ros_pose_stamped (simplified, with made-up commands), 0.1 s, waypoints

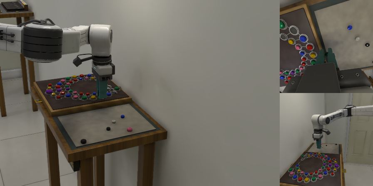R 798 -168 65, 0 0 -100, -30 -95 0, 13. Base. Camera 108 -1163 600, 61 69 -40, 76 -65 4
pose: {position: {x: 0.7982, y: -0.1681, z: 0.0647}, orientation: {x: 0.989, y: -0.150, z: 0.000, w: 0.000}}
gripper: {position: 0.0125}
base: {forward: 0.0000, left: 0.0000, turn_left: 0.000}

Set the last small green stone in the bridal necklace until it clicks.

pose: {position: {x: 0.8576, y: -0.1139, z: 0.0661}, orientation: {x: 0.989, y: -0.150, z: 0.002, w: 0.000}}
gripper: {position: 0.0005}
base: {forward: 0.0000, left: -0.0002, turn_left: -0.001}
